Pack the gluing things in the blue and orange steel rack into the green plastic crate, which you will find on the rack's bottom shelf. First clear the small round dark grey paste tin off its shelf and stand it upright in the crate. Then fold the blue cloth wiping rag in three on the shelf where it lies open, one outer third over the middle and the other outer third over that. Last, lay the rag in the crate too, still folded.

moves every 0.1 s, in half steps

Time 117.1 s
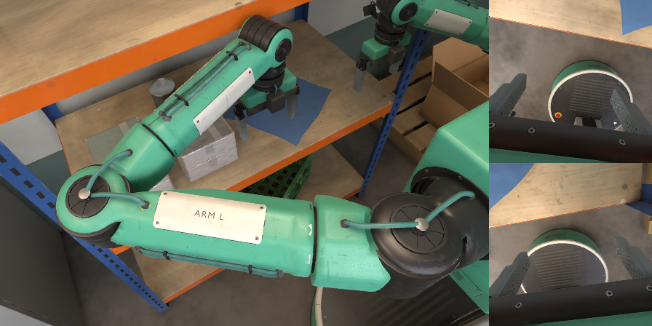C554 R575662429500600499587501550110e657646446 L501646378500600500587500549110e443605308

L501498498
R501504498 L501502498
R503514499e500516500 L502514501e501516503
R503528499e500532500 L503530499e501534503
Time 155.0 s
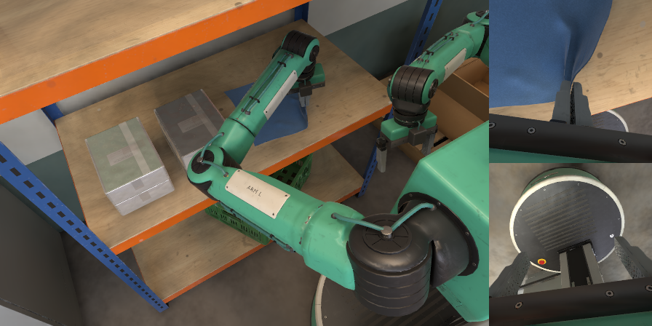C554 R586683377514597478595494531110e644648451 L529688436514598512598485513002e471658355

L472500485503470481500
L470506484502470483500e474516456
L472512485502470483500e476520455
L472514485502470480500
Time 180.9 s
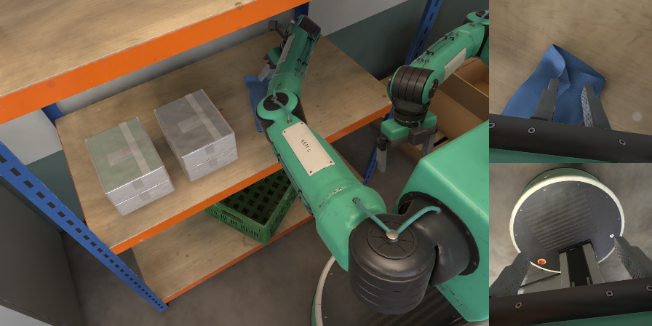C554 R586683377514597478595494531110e644648451 L500699479443582507567541562030e510647384

L512472502
L524450502501500498500
L521442477499504490500
L505452444496506482500e416496466
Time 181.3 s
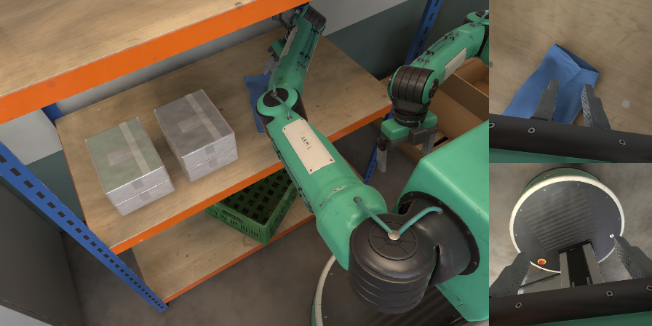C554 R586683377514597478595494531110e644648451 L504691478445583507568539561030e508644384

L485470414495508475500e385512444
L476484398496510470500
L471494391494510469500
L471498391494508469504
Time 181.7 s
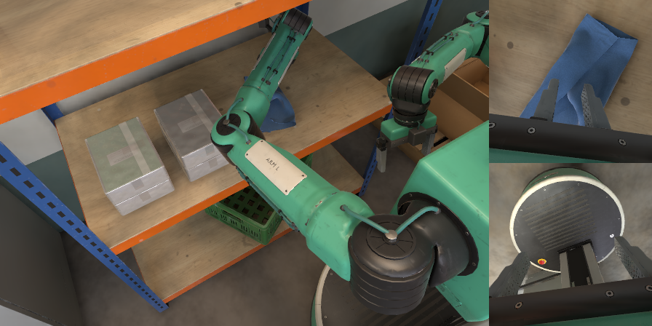C554 R586683377514597478595494531110e644648451 L499686458463593508579526555030e483649370

L472504392494508469500e414532412
L472506392494510469504e414510408
L473508394493510471500e424508406
L477510401493508471500e440518410
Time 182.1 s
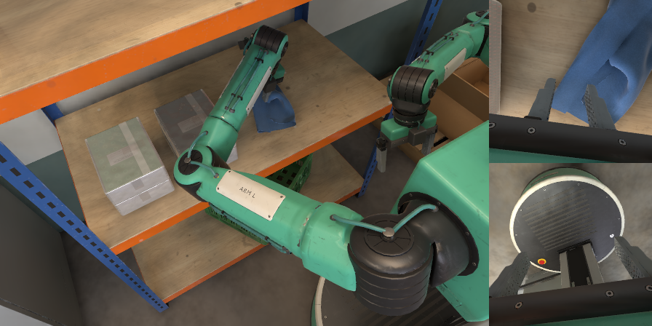C554 R586683377514597478595494531110e644648451 L494687436484599507587510549038e465653350

L482510420495508477500e458520427
L487506440495506484500e472514446
L493502467496502491500
hold
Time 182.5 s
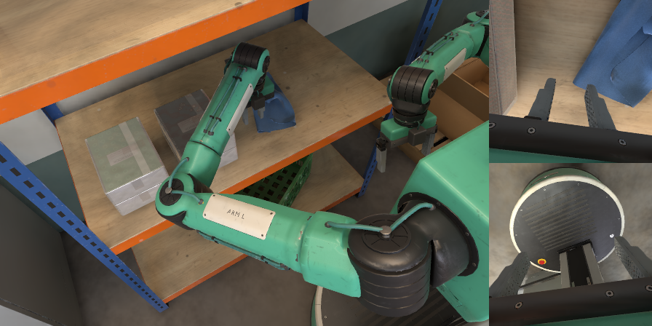C554 R586683377514597478595493531110e644648451 L491689424497600504589501545038e458656338

L501500498
L501500498500500500500
L501498498500502500500
L503498499500510500500
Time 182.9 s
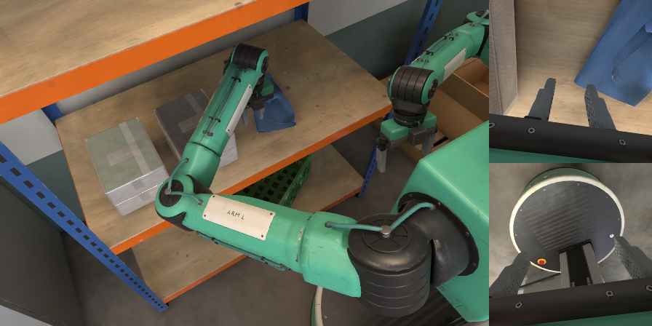C554 R586683377514597478595493531110e644648451 L491689423498600504590500544038e458656338

L506500501500518500500
L509502500500526500500
L510502499500534500500
L510504499498536499500
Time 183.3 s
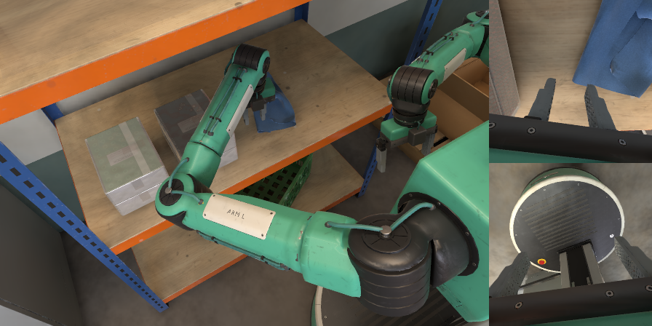C554 R586683377514597478595493531110e644648451 L492690423499600504596500527038e458655338

L510504499498536499500
L510504499500536500500
L511502497499536502500
L510502499497536501500
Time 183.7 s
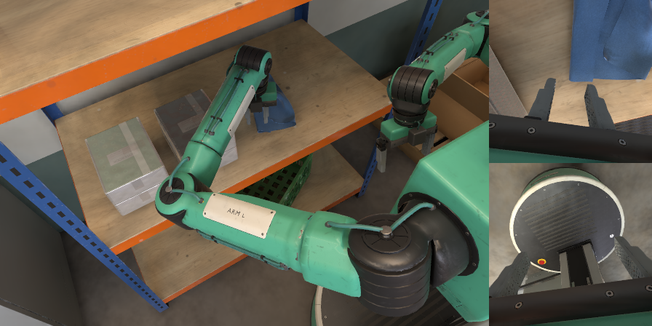C554 R586683377514597478595493531110e644648451 L494691423500600503600500500038e458655338

L510502499498536499500
L510504499500536500500
L510504499500538500500
L510504499498536499500
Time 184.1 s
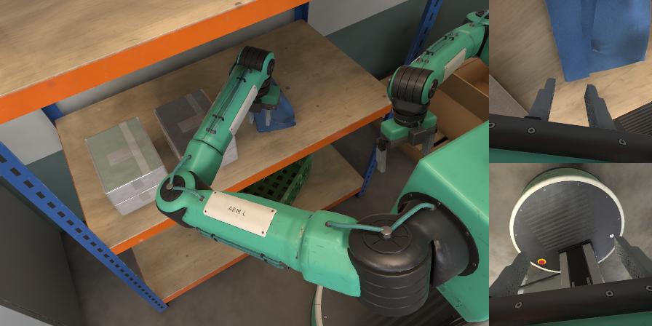C554 R586683377514597478595493531110e644648451 L496692423501600502596500473038e458655339

L510502499498536499500
L510502499500536500500e501490507
L510502499500536500500
L508502498497536501500
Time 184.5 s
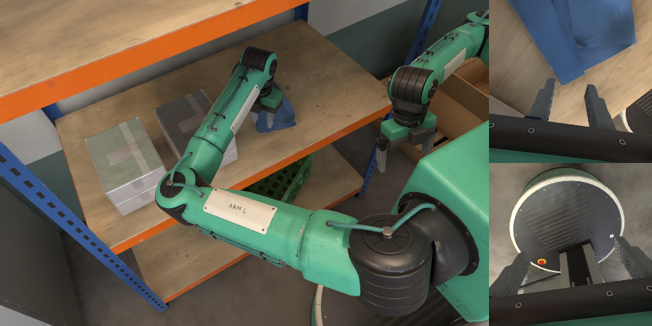C554 R586683377514597478595493531110e644648451 L498693423501600501586499448038e458653340

L510504499497536501497
L510504499500536500500
L508504498500536500500
L506504497500536500500
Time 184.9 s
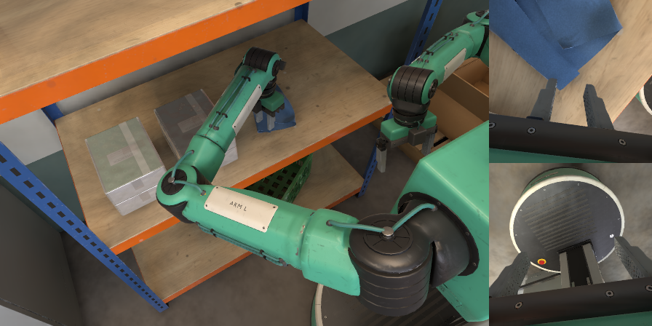C554 R586683377514597478595493531110e644648451 L499694423501600499571499429035e459653341

L507504499498536499500
L507506499498530499500
L507510499500522500500
L508524498500512500500
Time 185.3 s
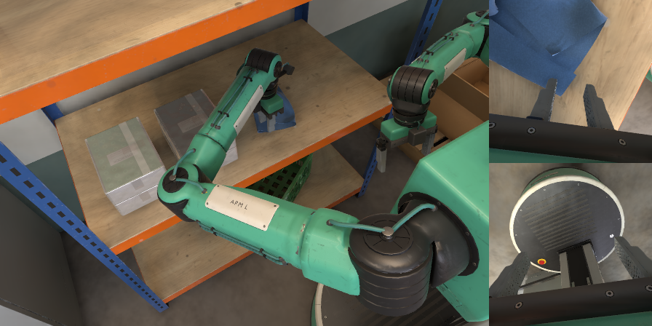C554 R586683377514597478595493531110e644648451 L501696423501600498552497415035e459653342

L505534498
L503526499
hold
L501498498
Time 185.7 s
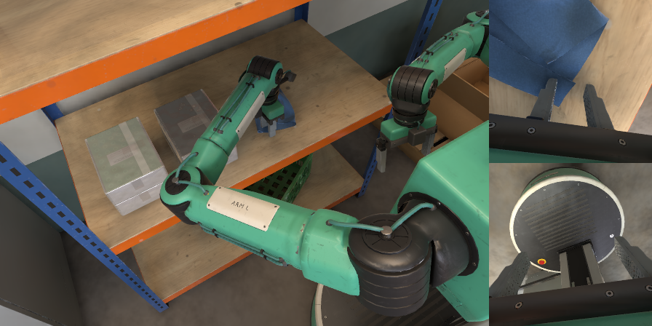C554 R586683377514597478595493531110e644648451 L501701423501600498549497413035e460655342

hold
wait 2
L499500502
L497502505
L497502505
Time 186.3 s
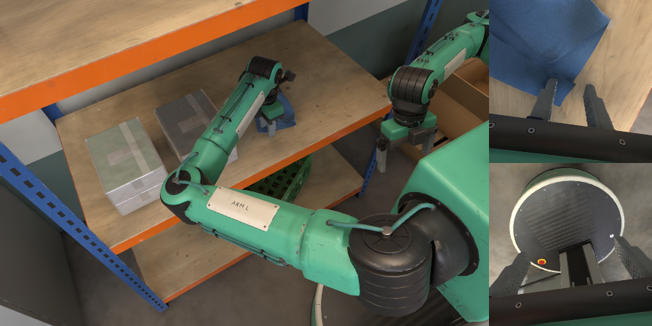C554 R586683377514597478595493531110e644648451 L501701423501600498549497413035e460655342

L499502502
L500502500
L501502498500500500494
L500502500
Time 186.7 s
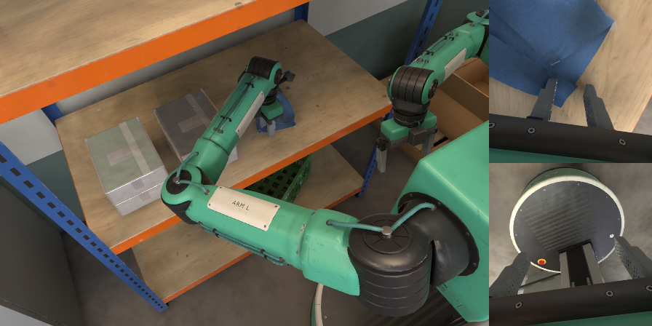C554 R586683377514597478595493531110e644648451 L501702424501600498549497413030e460656342

L499502502500500500492
L498500504
L498500504500500500490
L497502505500500500490
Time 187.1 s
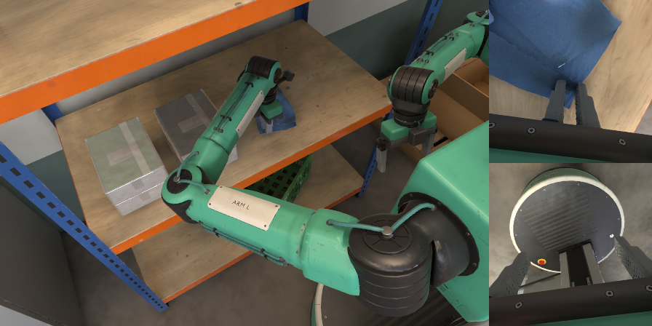C554 R586683377514597478595493531110e644648451 L500702425501600498549497413012e461656342

L498502504500500500494
L496502507500500500494
L495502509
L496502507500500500495
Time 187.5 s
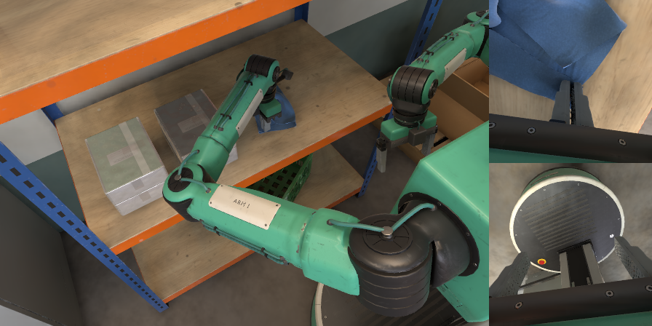C554 R586683377514597478595493531110e644648451 L500702426502600498549497413003e461655343

hold
hold
L500494500503500504500
L500488500504500505538
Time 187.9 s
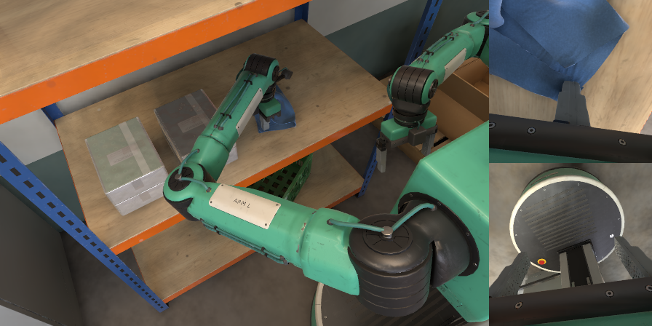C554 R586683377514597478595493531110e644648451 L499702427501600498549498413000e461655344

L501488494
L504492489
L504498489
L505500491
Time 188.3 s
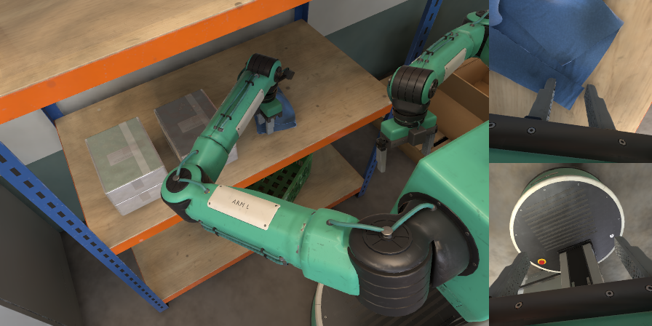C554 R586683377514597478595493531110e644648451 L500701425500600499549500413038e460655342

hold
hold
L501500498
hold
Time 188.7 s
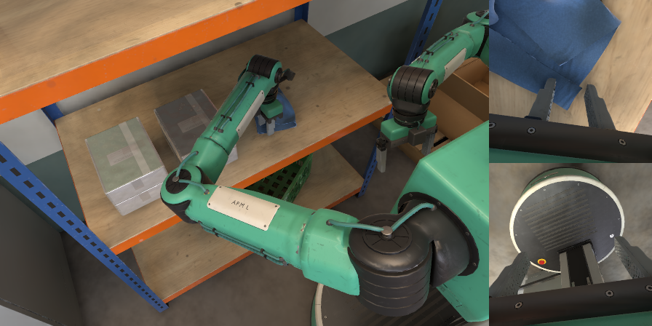C554 R586683377514597478595493531110e644648451 L500701425500600499549500413038e460655342

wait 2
L499498497
L498502495
L498504495
L500506496
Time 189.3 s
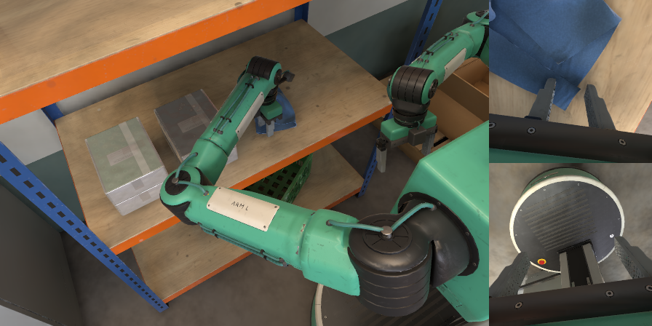C554 R586683377514597478595493531110e644648451 L500702424500600499549500413038e460655341

L501506498
L499506502
L498506504500500500493
L497506505
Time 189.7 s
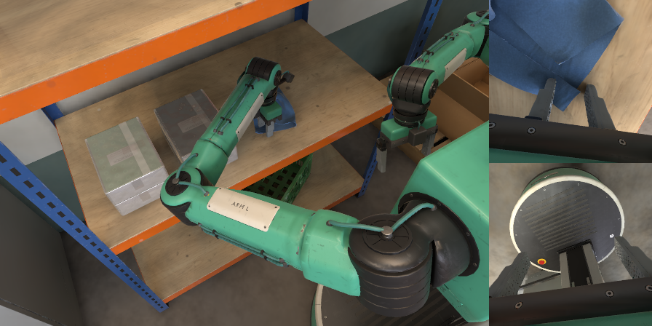C554 R586683377514597478595493531110e644648451 L499703424500600500549500413038e460656341

L496506507500500500486
L496506507
L496506507500500500490
L494504506500500500490
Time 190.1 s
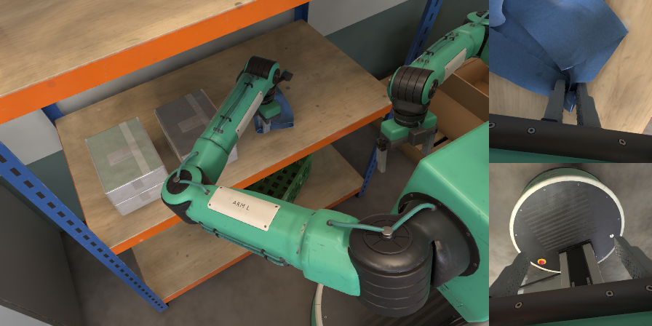C554 R586683377514597478595493531110e644648451 L499703426500600500549501413015e461656342

L495506504498500499493
L499506502500500500493
L501504498500500500500
hold
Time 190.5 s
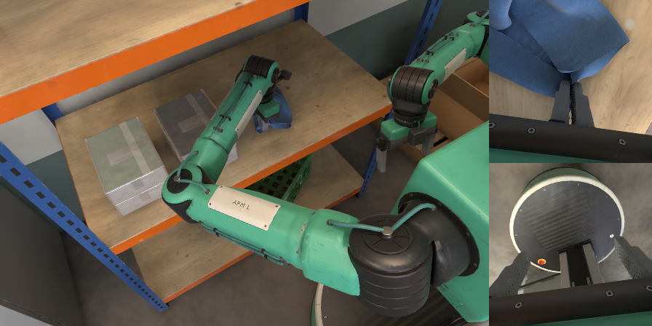C554 R586683377514597478595493531110e644648451 L498703427500600500549500413004e461655342

L501506498
hold
hold
L501504498
hold
L501506498
hold
hold
hold
hold
L501504498
hold
L501506498
hold
hold
hold
L501504498
hold
L501506498
hold
hold
hold
hold
L501504498
hold
L501506498
hold
hold
hold
hold
L501504498
hold
L501506498
hold
hold
hold
hold
hold
L501504498
hold
L501506498
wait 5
L501504498
hold
hold
hold
L501504498500500500508
L501502498
L497498496
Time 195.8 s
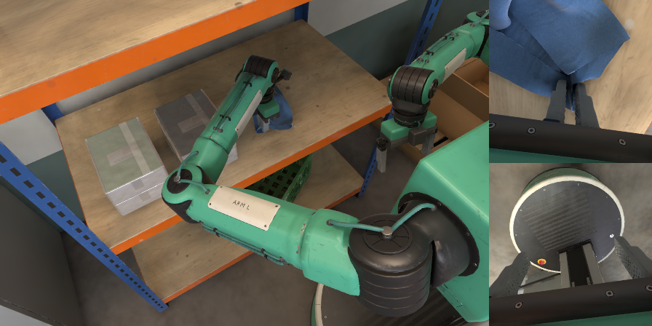C554 R586683377514597478595493531110e644648451 L498702427500600500549500413012e461656342

L495494497
L496494498
hold
L501496498
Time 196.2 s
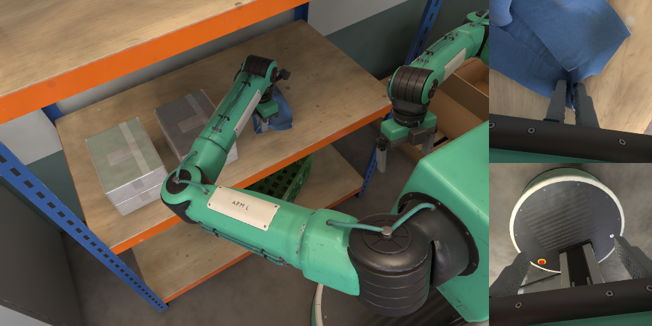C554 R586683377514597478595493531110e644648451 L497702427500600500549500413012e460655342

hold
hold
hold
L497496496
L493492492
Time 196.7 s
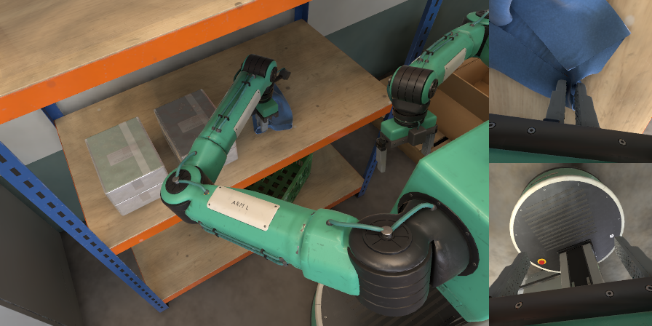C554 R586683377514597478595493531110e644648451 L497702426500600500549500413012e460655342

hold
hold
hold
L501498498500500500488
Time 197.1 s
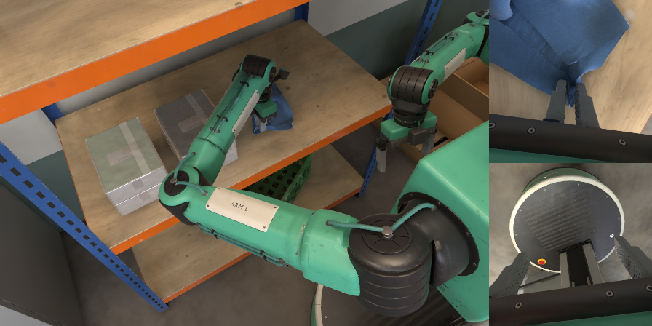C554 R586683377514597478595493531110e644648451 L496701426500600500549500413012e460655341

hold
hold
hold
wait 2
L504476497
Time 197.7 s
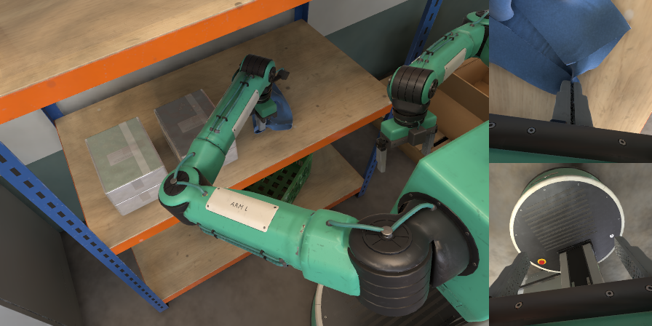C554 R586683377514597478595493531110e644648451 L496701425500600500549500413002e460655341

L510454494
L518444496504502502500
L526448498506504501500
L538456502511506501500
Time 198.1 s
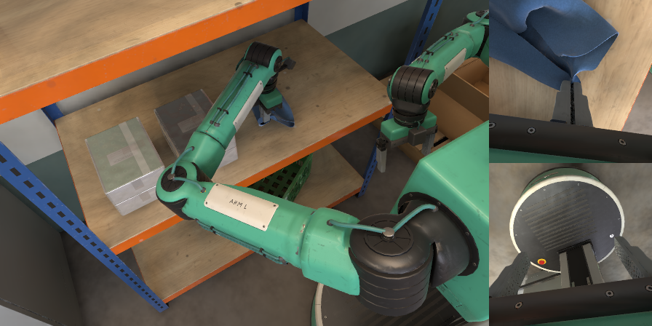C554 R586683377514597478595493531110e644648451 L500691425499600503548503412002e459651342

L545470504514508503500
L553490508518508505500
L553510511519508503500
L550528509517508502500
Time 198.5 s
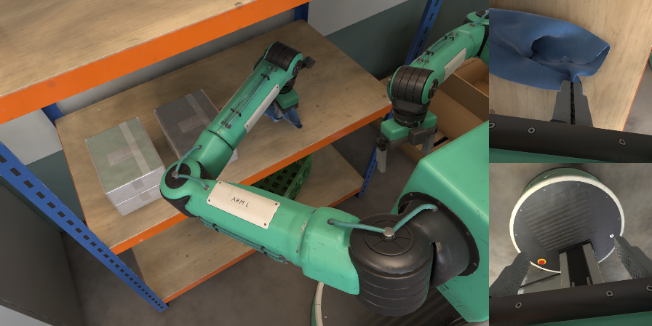C554 R586683377514597478595493531110e644648451 L510688427497599515542514411002e461652344

L542536507516508504500
L534536505514506503500
L528532504511504501500
L515520501506502501500
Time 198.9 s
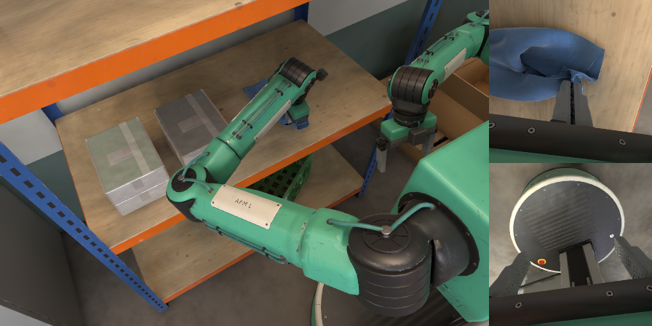C554 R586683377514597478595493531110e644648451 L518697428496597525538524411002e462657344

hold
hold
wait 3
L498498499
hold
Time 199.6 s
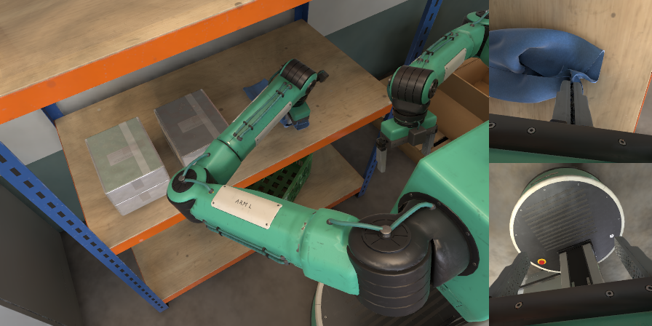C554 R586683377514597478595493531110e644648451 L518697429495597525538525411002e463658344

L500500500
hold
hold
hold
L491496488494498499500
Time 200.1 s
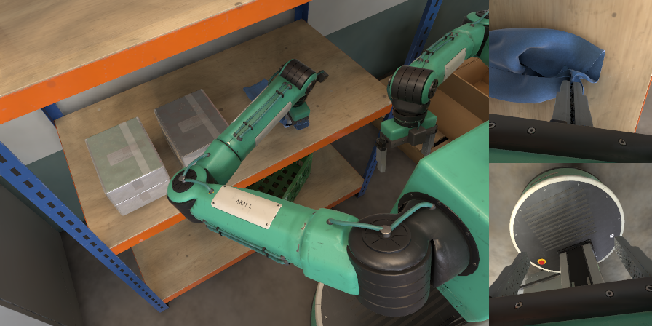C554 R586683377514597478595493531110e644648451 L518697429495597525538525411002e463658344

L481496476489494496500
L473498470482490495500
L472502467480488496500
L472506469480490496500
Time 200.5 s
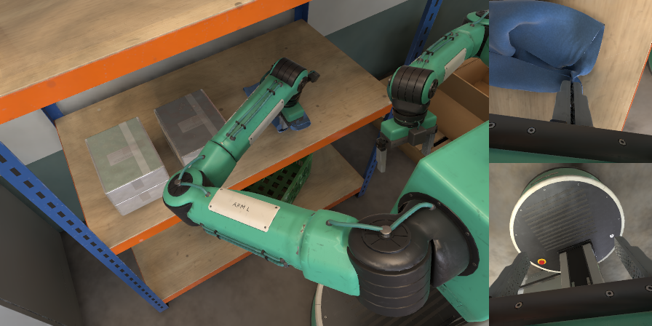C554 R586683377514597478595493531110e644648451 L513697423497599514544513411002e461657341

L476512473480492496500
L482512479483494498500
L485510485488496498500e497492501
L491504491492498498500e497494501
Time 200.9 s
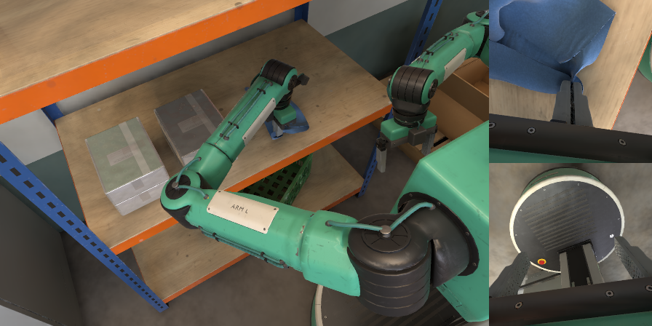C554 R586683377514597478595493531110e644648451 L508700418500600501548501412002e460657340

hold
hold
hold
hold
hold
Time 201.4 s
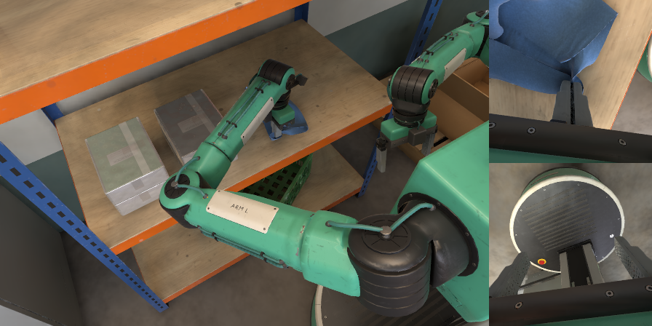C554 R586683377514597478595493531110e644648451 L508700418500600500549500413002e460657340

L501498498500500500510
hold
hold
hold
L499500497
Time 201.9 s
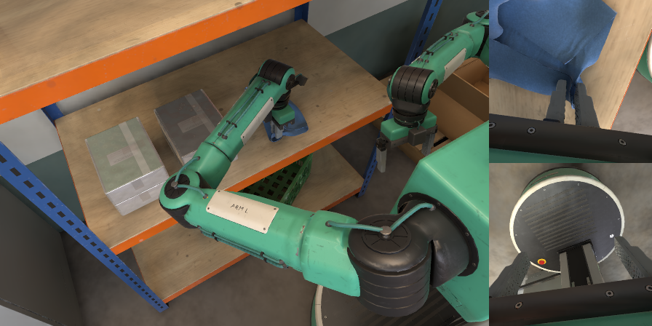C554 R586683377514597478595493531110e644648451 L508700418500600500549500413012e460657340

L494500494
L488500493
L491498495
hold
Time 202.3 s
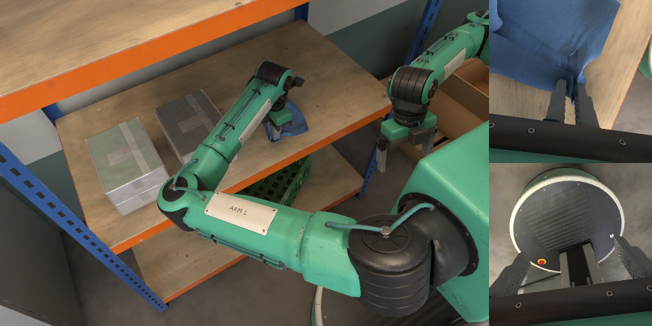C554 R586683377514597478595493531110e644648451 L506701417500600500549500413012e459657339

hold
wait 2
L503498499
hold
hold
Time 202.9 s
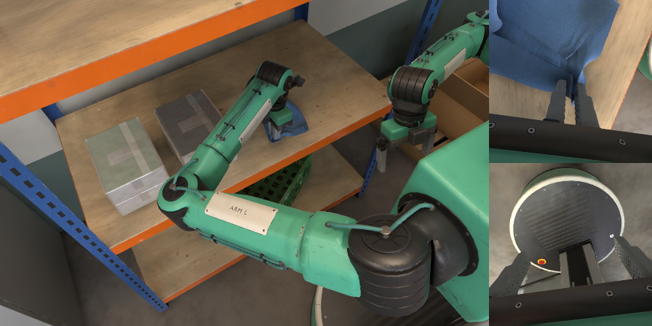C554 R586683377514597478595493531110e644648451 L506700417500600500549500413012e459657339

L501498498502498501488
hold
L501498498500500500500
hold
hold
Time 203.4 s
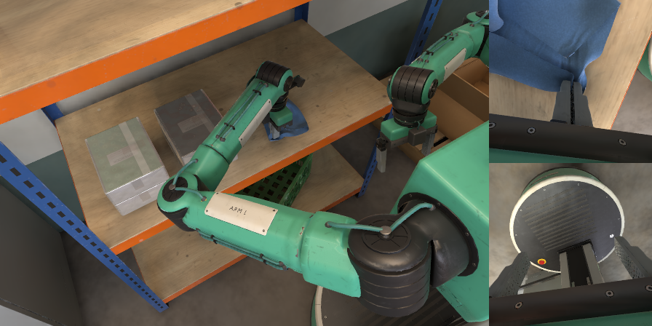C554 R586683377514597478595493531110e644648451 L506700417500600500549500413002e459657338

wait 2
L503488499
L506476501
L508468502
L508468502
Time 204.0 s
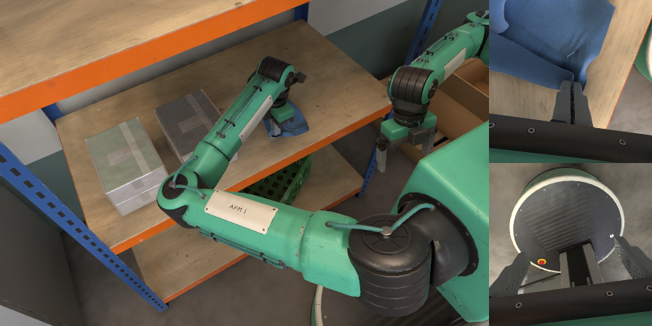C554 R586683377514597478595493531110e644648451 L507696417500600500549500413002e459655340

L504478500
L503490499
hold
L501498498
hold
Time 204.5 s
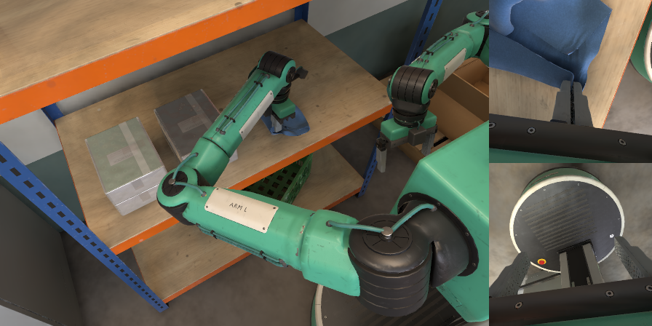C554 R586683377514597478595493531110e644648451 L508694418500600500549500413002e459654341

L507484504502500501500
L515468510505500503500
L527464517509498505500
L535472519512496507500
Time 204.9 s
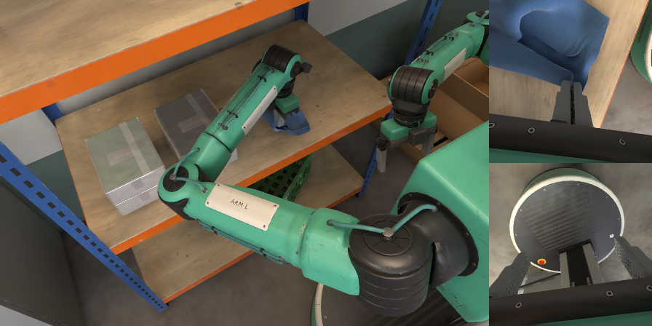C554 R586683377514597478595493531110e644648451 L511689420498600504549504413002e460652343

L541486520514492508500
L545502518516490509500
L542520514517488507500
L536532508518488505500
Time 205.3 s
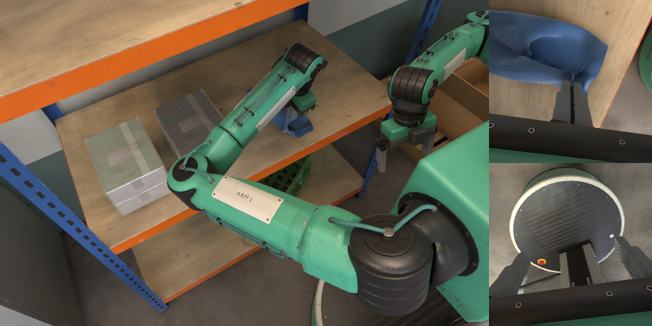C554 R586683377514597478595493531110e644648451 L519689424492599514555516418002e464654348

L529536505515490506500
L522534501513492505500
L514524499
L507510499
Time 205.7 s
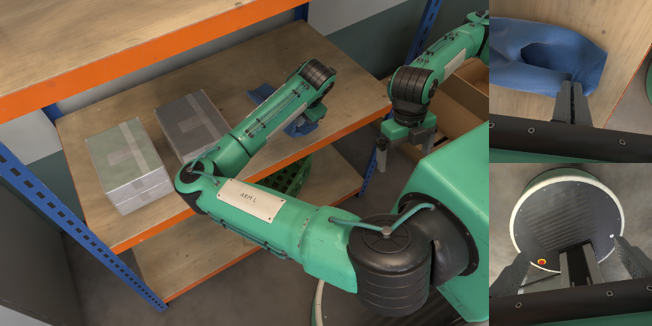C554 R586683377514597478595493531110e644648451 L524697425487597522559525423002e466658349

hold
hold
L501498498
L510500503
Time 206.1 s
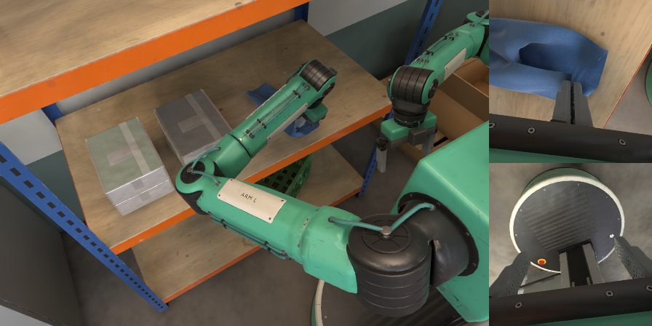C554 R586683377514597478595493531110e644648451 L525697425488597522559525423002e466659349

L518502510
L521504511
L519502511502498501528
L513500505
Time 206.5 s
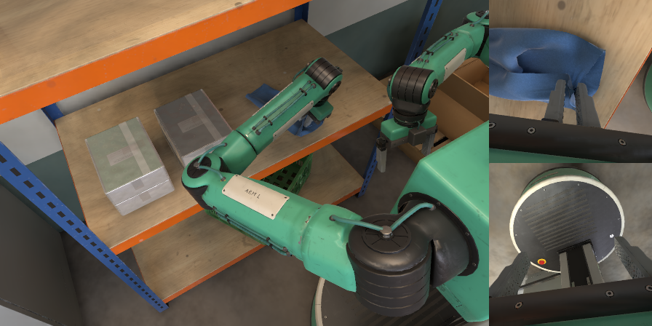C554 R586683377514597478595493531110e644648451 L528698427487597522559525423014e469659352

hold
hold
L501496498500500500503
L503478495498500499500
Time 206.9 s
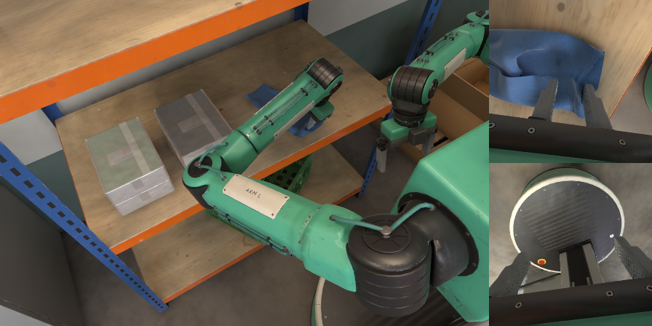C554 R586683377514597478595493531110e644648451 L529698427487597523559526424033e470659353

L505460496496502498507
L500456500493502496500
L491460509489500494513
L479468518486500492500
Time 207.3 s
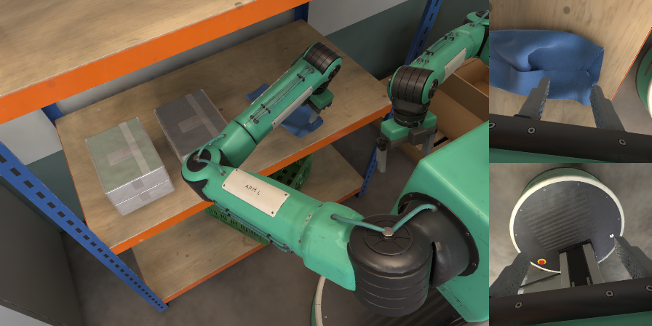C554 R586683377514597478595493531110e644648451 L528689428491598517560519422053e470655355

L471476523482500490507
L471484523484500491500
L478488520489500494500e503482511
L490494510495500497500
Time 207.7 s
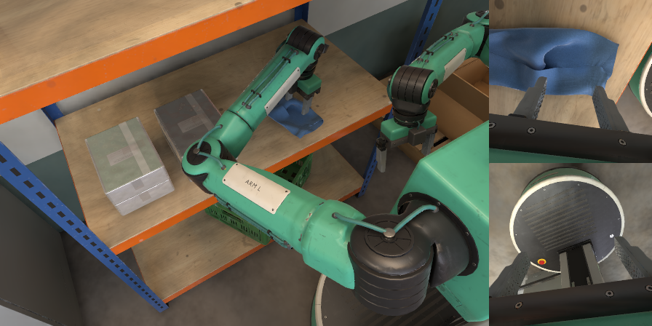C554 R586683377514597478595493531110e644648451 L523686433496600506560507420060e470652357

L496496503
hold
hold
L484508509498498499500
L464518519496496498496
